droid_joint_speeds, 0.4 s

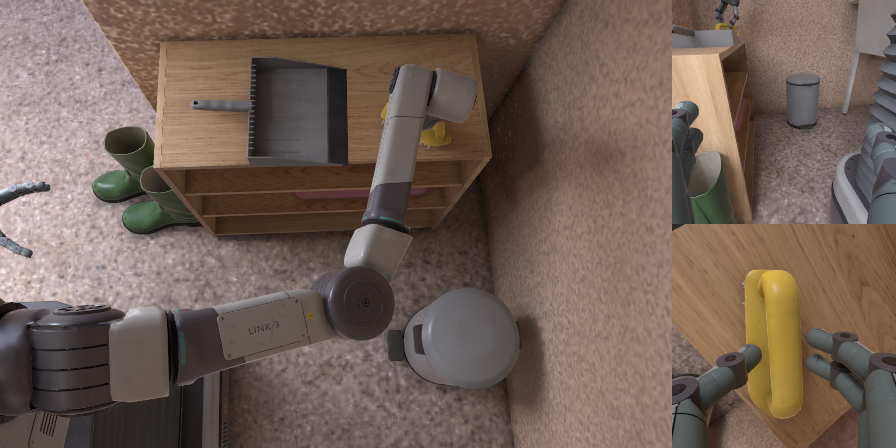R joints 32 68 -8 71 75 -70 13, 597 -748 703, 36 4 -93, 81 -50 30, 35, tips 0 -26 145, 12 26 147, -12 26 147. L joints 11 18 -8 93 103 -90 -10, 431 90 589, -15 -99 -7, -99 15 -8, 126, tips 0 75 145, 12 -74 147, -12 -74 147. Torso joints 122. Camera 88 -535 1676, 27 -3 -96, -4 -100 2

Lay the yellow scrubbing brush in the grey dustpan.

[0.01, 0.00, 0.00, -0.02, 0.00, 0.00, -0.01, 0.73, 0.000, 0.005, 0.000, 0.000, -0.005, 0.001, 0.000, -0.005, 0.001, 0.00, 0.00, 0.00, 0.00, 0.00, 0.00, 0.00, 0.00, 0.000, 0.000, 0.000, 0.000, 0.000, 0.000, 0.000, 0.000, 0.000, 0.000]
